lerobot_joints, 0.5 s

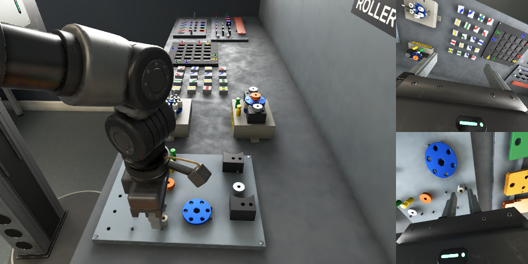R joints 102 45 -124 103 -63 3 -30, 501 -362 32, 0 0 -100, -8 -100 0, 26. L joints 132 15 -131 77 -74 46 143, 590 229 332, 0 0 -100, 0 100 0, 110. Torso joints 760. Base. Camera 573 -645 449, 2 79 -62, 100 -3 -2
{"right_j1.pos": 101.7, "right_j2.pos": 45.1, "right_j3.pos": -124.5, "right_j4.pos": 102.7, "right_j5.pos": -62.9, "right_j6.pos": 2.6, "right_j7.pos": -29.9, "right_grip.pos": 23, "left_j1.pos": 132.3, "left_j2.pos": 14.9, "left_j3.pos": -130.6, "left_j4.pos": 76.6, "left_j5.pos": -74.3, "left_j6.pos": 45.6, "left_j7.pos": 143.1, "left_grip.pos": 100, "t1.pos": 759.8, "forward.pos": 0.0, "left.pos": 0.0, "turn_left.pos": 0.0}

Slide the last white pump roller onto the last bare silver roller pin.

{"right_j1.pos": 100.8, "right_j2.pos": 44.9, "right_j3.pos": -124.5, "right_j4.pos": 102.3, "right_j5.pos": -62.3, "right_j6.pos": 2.1, "right_j7.pos": -30.1, "right_grip.pos": 0, "left_j1.pos": 132.3, "left_j2.pos": 14.9, "left_j3.pos": -130.6, "left_j4.pos": 76.6, "left_j5.pos": -74.3, "left_j6.pos": 45.6, "left_j7.pos": 143.1, "left_grip.pos": 100, "t1.pos": 759.8, "forward.pos": 0.1, "left.pos": 0.0, "turn_left.pos": 0.0}
